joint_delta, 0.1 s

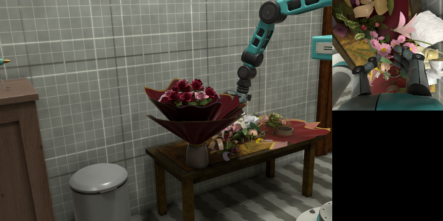R joints -18 94 68 -6 6 36, 537 205 141, 15 17 -97, 95 -29 10, 26, tips 0 -21 122, 19 19 123, 0 19 123, -19 19 123. Camera -714 1235 604, 86 -43 -25, -46 -89 -6

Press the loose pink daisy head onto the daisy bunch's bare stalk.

R501501496498505501501t500500500i500500500m500500500r500500500
